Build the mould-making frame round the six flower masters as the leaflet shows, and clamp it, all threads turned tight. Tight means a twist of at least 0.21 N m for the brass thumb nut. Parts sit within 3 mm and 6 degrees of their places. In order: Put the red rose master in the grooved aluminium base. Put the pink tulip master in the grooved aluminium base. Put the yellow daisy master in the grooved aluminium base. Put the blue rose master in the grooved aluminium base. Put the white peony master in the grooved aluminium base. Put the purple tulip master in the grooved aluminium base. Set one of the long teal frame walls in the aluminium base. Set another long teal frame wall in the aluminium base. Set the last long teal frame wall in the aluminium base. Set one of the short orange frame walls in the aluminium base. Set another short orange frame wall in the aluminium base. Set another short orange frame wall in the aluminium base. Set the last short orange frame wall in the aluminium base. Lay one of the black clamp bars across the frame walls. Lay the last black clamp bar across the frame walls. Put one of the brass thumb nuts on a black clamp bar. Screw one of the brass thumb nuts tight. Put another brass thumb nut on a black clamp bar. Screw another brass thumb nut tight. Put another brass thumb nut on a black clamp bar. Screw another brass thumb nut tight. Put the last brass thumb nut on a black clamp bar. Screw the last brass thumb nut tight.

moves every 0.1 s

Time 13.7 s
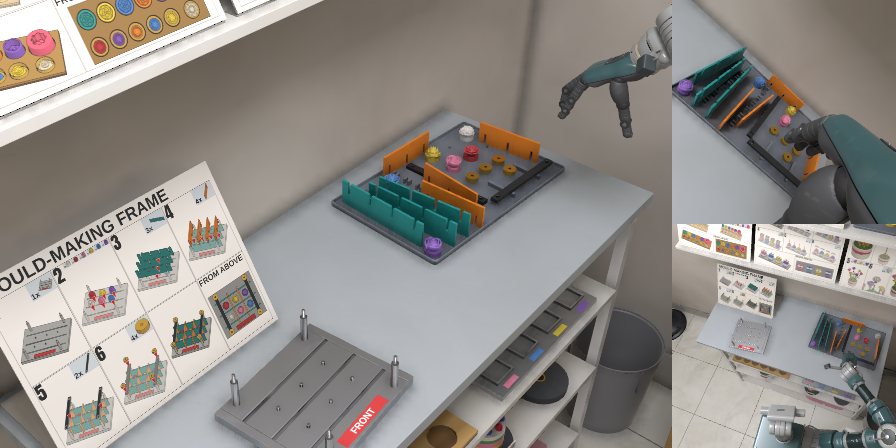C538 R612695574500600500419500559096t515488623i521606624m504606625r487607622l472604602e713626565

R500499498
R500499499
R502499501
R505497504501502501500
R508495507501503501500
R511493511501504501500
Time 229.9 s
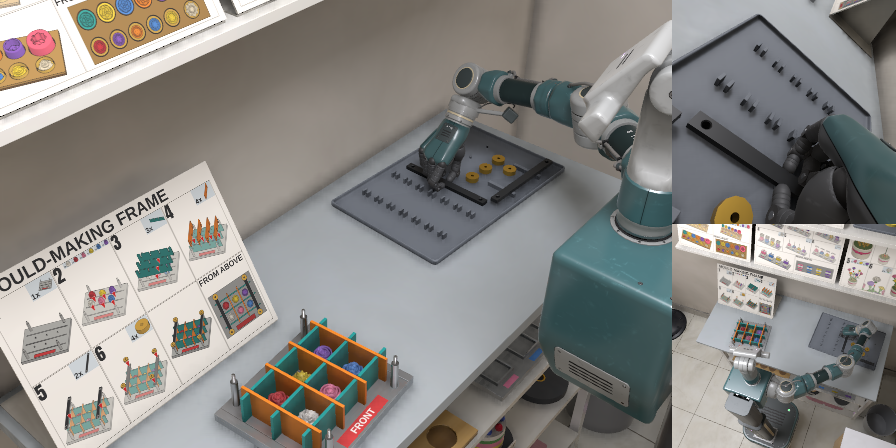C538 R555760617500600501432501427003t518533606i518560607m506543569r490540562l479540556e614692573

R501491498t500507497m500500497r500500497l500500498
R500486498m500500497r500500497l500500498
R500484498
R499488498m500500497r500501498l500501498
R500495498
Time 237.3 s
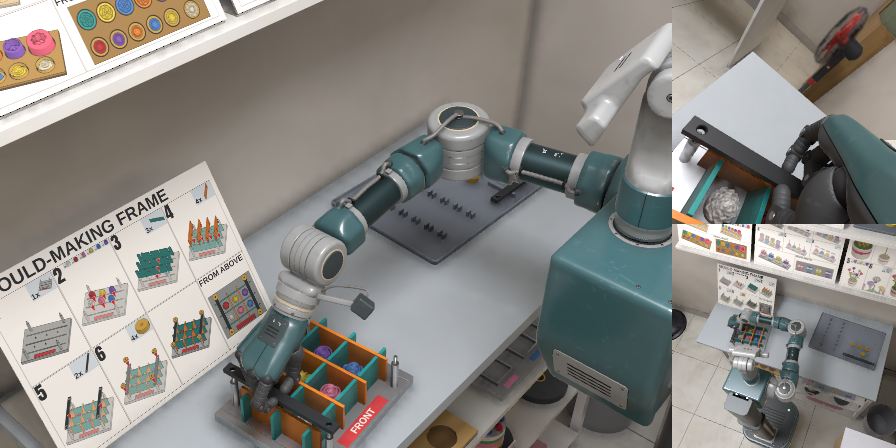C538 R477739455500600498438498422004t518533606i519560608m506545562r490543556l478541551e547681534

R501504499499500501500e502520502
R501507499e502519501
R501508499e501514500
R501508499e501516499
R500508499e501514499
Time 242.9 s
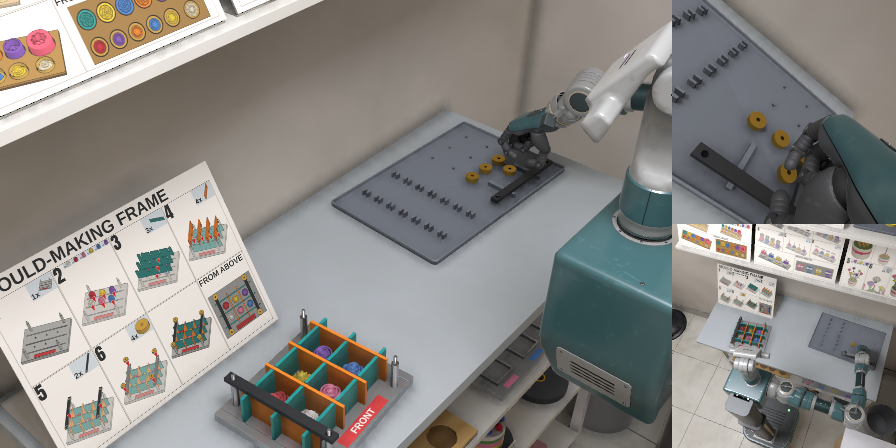C538 R595744615500600500427500568011t517528606i517565607m506543574r490540566l479539559e677680551

R508519510
R502512501
hold
hold
R500499499
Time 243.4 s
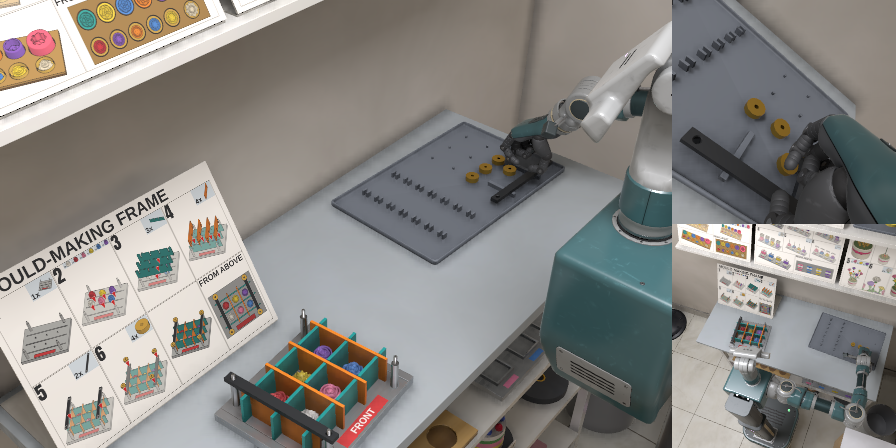C538 R596749617500600500427500568011t517528606i517565607m506543574r490540566l479539559e677680552

R500501499
R500507498500502500500
R500514497500503500500
R500515496500503500500
R500513497
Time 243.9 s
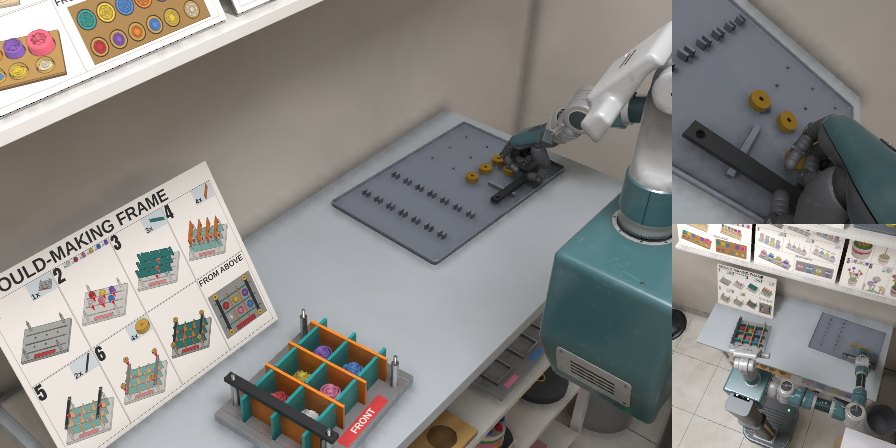C538 R596754617500600500429500571011t517528606i517565607m506543574r490540566l479539559e676681552

R500510498
R500509499
R500505498
hold
Ri500501501
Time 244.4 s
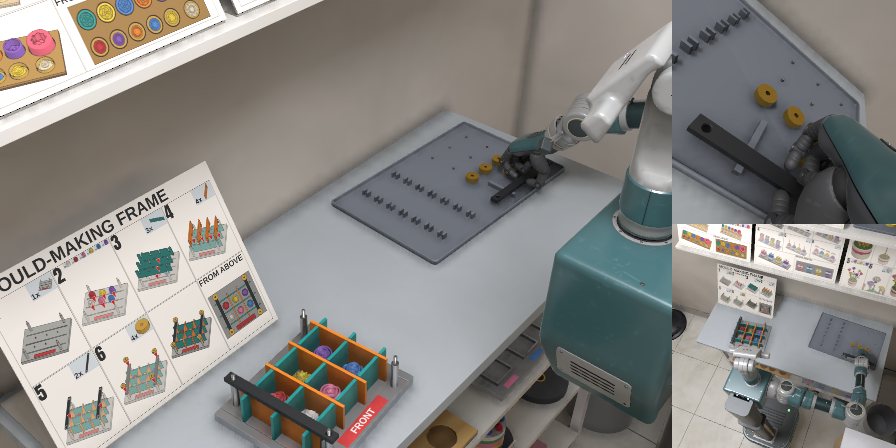C538 R596757616500600500429500571011t517528606i518565607m506543574r490540566l479539559e675681553

Rt500502501i500498501
Rt500505500i500496500
Ri500495500
Ri500495500
Rt500501500i500500501
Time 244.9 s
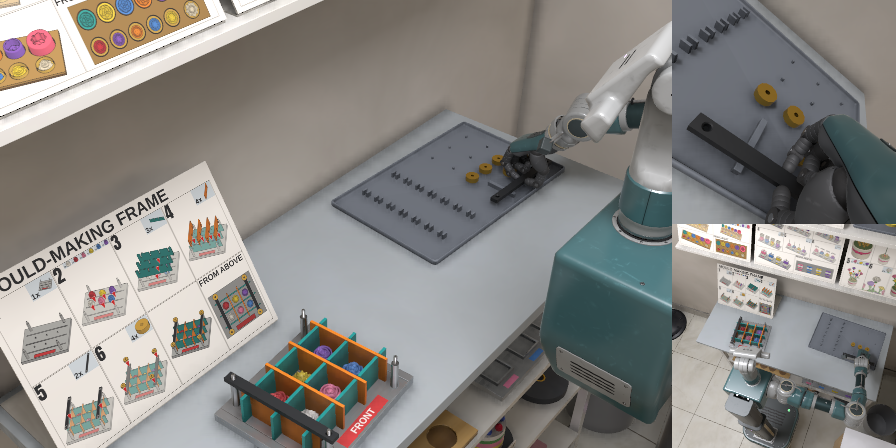C538 R596757616500600500429500571005t517532606i518560608m506543574r490540566l479539559e675681553

Rt500500499i500498499
Rt501503498i501496497m500500497r500500497l500500498
Rt501506497i501493496
Ri501494497m500500497r500500497l501500497
Rt500507497i501492497m500500497r500500497
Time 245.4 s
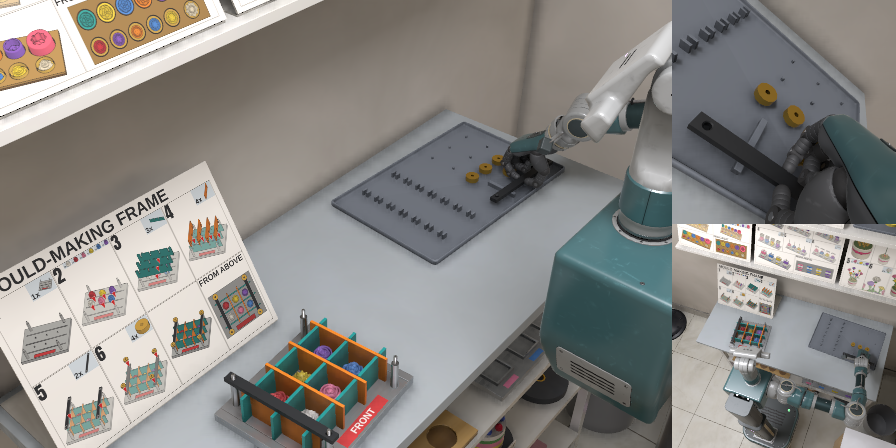C538 R596757616500600500429500571004t518533606i518560607m507544570r490540562l479539557e675681553

Rt500506498i501493498m500500497l501501498
R500495499t500503499i501496499m500500497r500500497l500500498
R500491499t500502499m500500497l500500498
R500486499m500500497r500501498l500500498
R500485498m500501498
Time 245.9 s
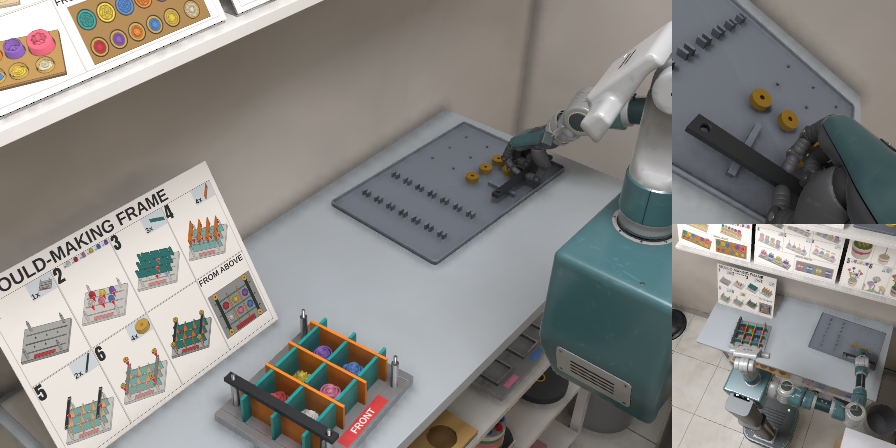C538 R596753617500600500429500571004t518533606i519560608m507544565r490541559l479540553e676681552

R500489498l500501499
hold
hold
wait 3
R498499498
hold
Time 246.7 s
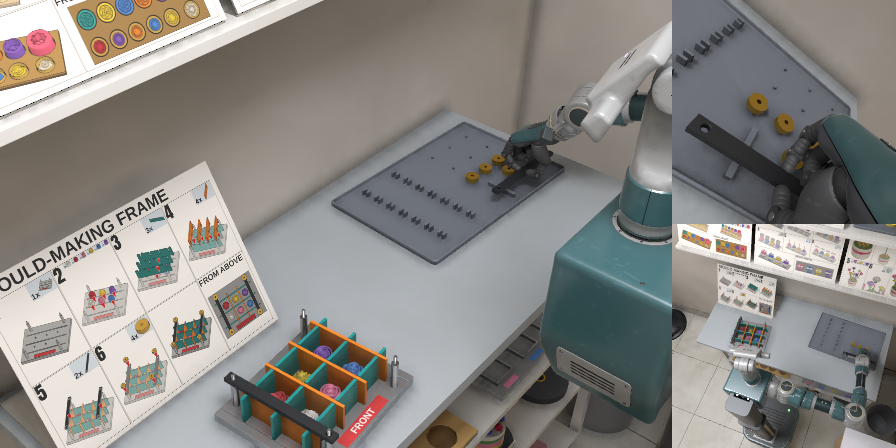C538 R596752616500600500429500571004t518533606i519560608m507545565r490541558l479541553e676680552

hold
hold
R498488495
R494478491
R486475480r499501499
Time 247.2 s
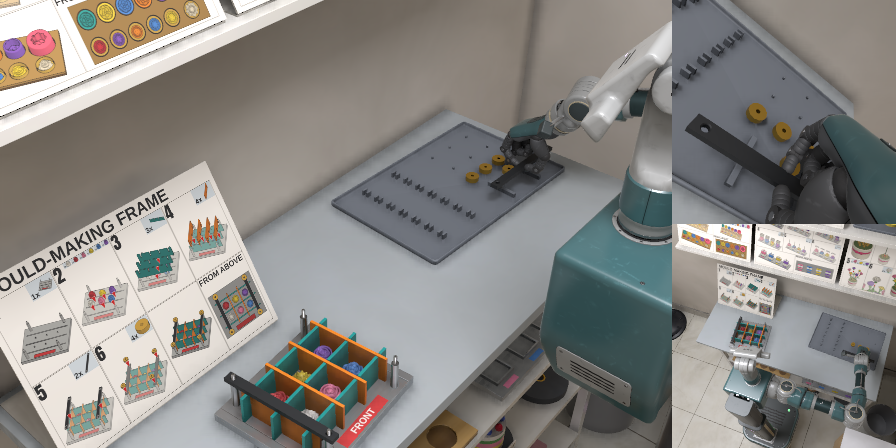C538 R594746614500600500429500571004t518533606i519560608m507545565r490541558l479541553e677680551

R480479470500499500500
R476485464500489500500t500503499i500495498
R474490463500479500500t500504498i500494497
R470493457500475501500t500505498i501494497m500500499r500501499l500501499
R465494451500477501500t500504498i501495497
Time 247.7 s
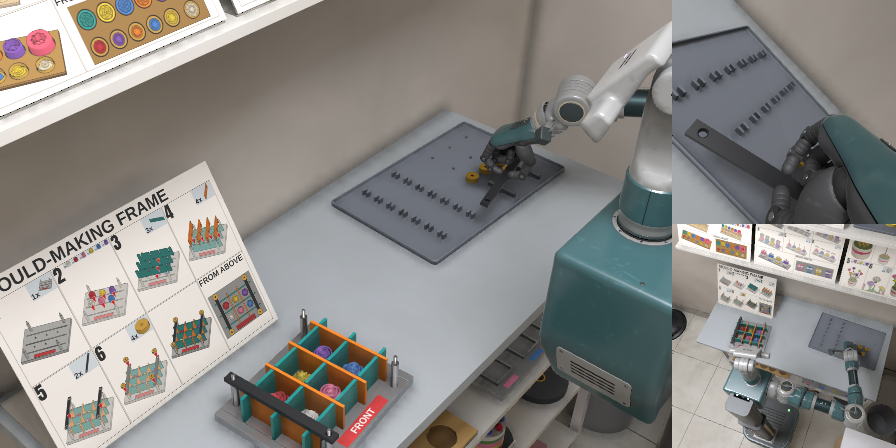C538 R580740595499600501413499549004t518532607i518559608m507545564r490543557l478541552e677680551

R463494447499479501500
R462494446499479501500i501496498
R462493447500480501500i501495498
R462494447500480501500
R462493447499480501500t501505497i501495497e472506520
